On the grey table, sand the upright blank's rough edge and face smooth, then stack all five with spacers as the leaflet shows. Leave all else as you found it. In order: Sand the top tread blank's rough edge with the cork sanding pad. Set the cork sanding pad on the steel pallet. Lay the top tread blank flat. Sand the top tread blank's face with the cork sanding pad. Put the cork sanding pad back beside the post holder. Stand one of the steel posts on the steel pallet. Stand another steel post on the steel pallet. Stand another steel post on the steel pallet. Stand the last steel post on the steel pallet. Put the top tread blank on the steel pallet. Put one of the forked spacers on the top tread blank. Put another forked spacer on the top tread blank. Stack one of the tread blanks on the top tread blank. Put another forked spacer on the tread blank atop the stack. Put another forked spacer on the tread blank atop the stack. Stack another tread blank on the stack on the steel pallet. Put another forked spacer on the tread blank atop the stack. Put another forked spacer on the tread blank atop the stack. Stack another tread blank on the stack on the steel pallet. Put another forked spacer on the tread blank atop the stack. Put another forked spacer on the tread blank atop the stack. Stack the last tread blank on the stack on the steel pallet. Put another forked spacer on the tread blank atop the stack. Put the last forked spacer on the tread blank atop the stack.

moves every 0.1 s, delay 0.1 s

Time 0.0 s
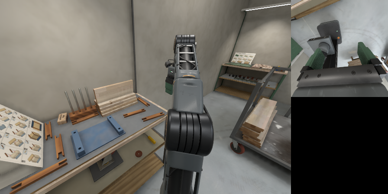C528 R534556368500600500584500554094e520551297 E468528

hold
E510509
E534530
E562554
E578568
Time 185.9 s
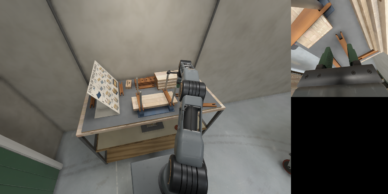C546 R565646424504599515523485596042e546583335 E488546

R501500499 B492500465
R501500499 B491500456
R501500500 B489501447
R501500500 B487501439
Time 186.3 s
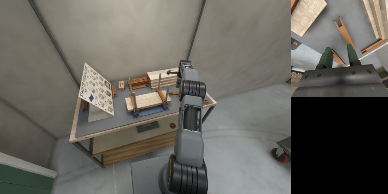C546 R565646423504599515523485596042e546583335 E488546

B486501434
R501499500 B485501429
R501500500 B483501424
B482501420
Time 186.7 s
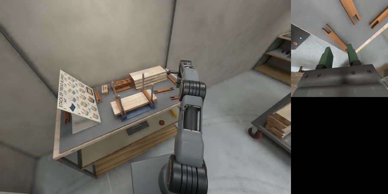C546 R565646423504599515523485596042e546583334 E488546

B482501418
B482501417
B482502417
R500500500500501500500 B483502418
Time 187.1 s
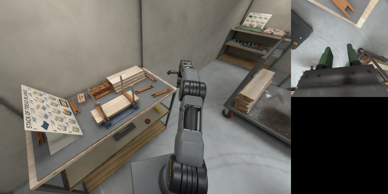C546 R566646423504599515523485596042e546583334 E488546

R500500500 B483501423
R499500500500500500500 B484501429
B485501433
B487501438
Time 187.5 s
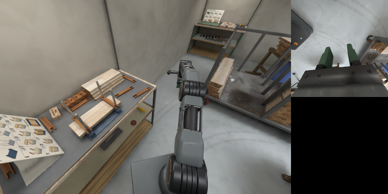C546 R565646423504599515523485596042e546583335 E488546

B489501447
R499500501 B491501456
B492501465
R499500500 B494501475
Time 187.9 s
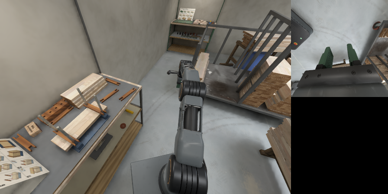C546 R565646423503599515523485596042e546583335 E488546

B496501485
R498500501
hold
R499500500
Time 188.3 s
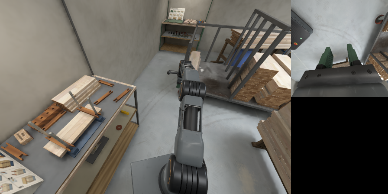C546 R565646424503599515523485596042e546583335 E488546

hold
hold
hold
B501500499
B507500491
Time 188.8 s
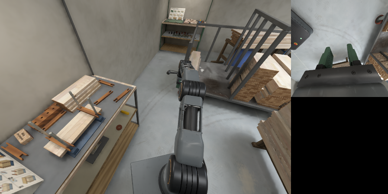C546 R565646423504599515523485596042e546583334 E488546

B519500476
R501501501 B532499458
B543498442
B551496432
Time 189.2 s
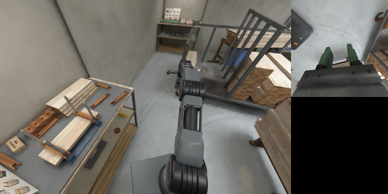C546 R565646424504599515523484596042e546583335 E488546

R501500500 B557496426
R502501501 B560495423
B560495425
B556495429
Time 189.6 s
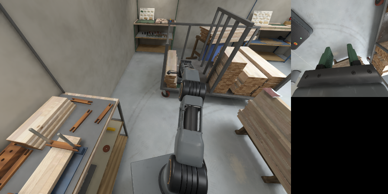C546 R565646423504599515523485596042e546583334 E488546

B550496439
R499499499 B542497450
B532498464
B519498480
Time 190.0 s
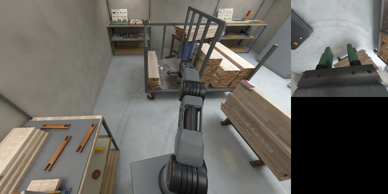C546 R566646423504599515523485596042e546583334 E488546

R499499499
R498499499
hold
hold
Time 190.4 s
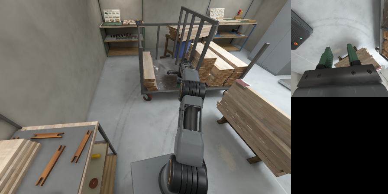C546 R565646424503599515523485596042e546583335 E488546

hold
hold
B500500501
B502500505
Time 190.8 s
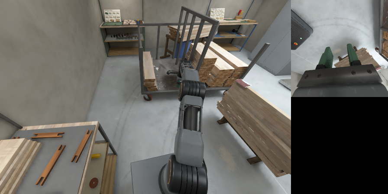C546 R565646423504599515523485596042e546583335 E488546

B504500512
B506500521
R499500500 B509500530
B511500536
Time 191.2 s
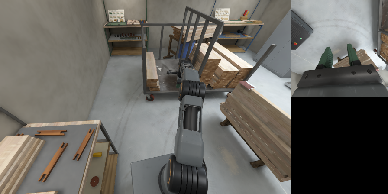C546 R565646423504599515523485596042e547583334 E488546

R499500501 B514501543
R499500500 B516501549
B518501556
R499500500 B519501561
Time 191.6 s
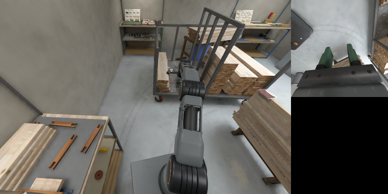C546 R565646423504599515523485596042e547583333 E488546

B521502568
B523502572
R499500500 B524502577
B525502579
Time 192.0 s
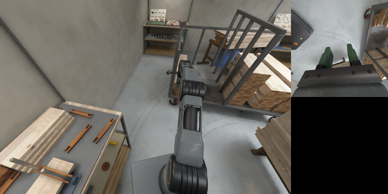C546 R564646423504599515523485596042e548583333 E488546

R499500500 B527503584
B528503586
B528503587
B528503587
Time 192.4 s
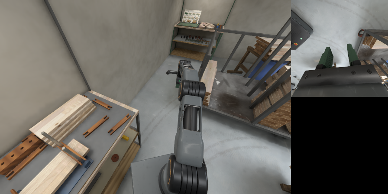C546 R564646423504599515523485596042e548583332 E488546

B529503587
B529503587
B528503586
B528503585
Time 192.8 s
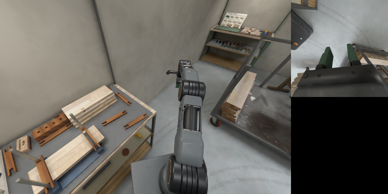C546 R564646423504599515523485596042e548583332 E488546

B527503581
B527503578
B525503575
B524502571
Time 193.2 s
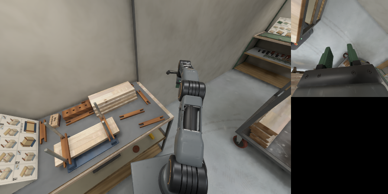C546 R564646424504599515523485596042e548583333 E488546

B523502566
B521502563
R501500500 B519502559
B517502553
